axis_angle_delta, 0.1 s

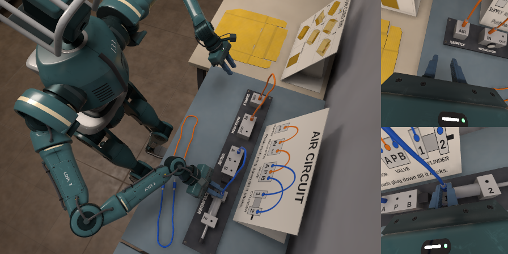R 584 -157 919, 80 1 -60, 1 -100 -1, 13. L 435 347 971, 61 -1 -79, -1 -100 0, 32. Base. Camera 604 -342 1836, -22 38 -90, 91 41 -5

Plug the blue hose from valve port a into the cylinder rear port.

right position: -0.1 -0.1 -1.6; rotation: 0.01 1.00 -0.03 1.6; gripper: 0.0
left position: 0.1 0.0 0.0; rotation: 0.20 0.98 0.00 0.1
base: 0.0 0.0 0.0
